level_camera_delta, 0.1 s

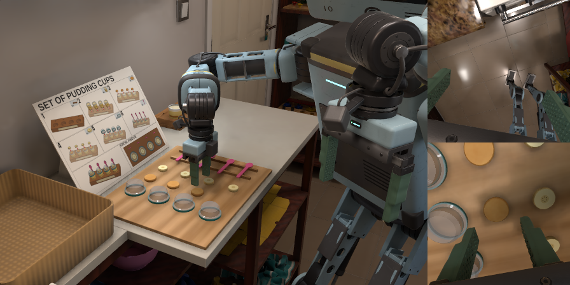R -23 632 1112, 1 100 1, 48 -1 88, 51. L 209 335 557, 0 100 0, -51 0 86, 110. Base. Camera 1560, 1 43 90, 100 -2 0

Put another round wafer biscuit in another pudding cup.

R498505501500500500500 L500500500 B500500500
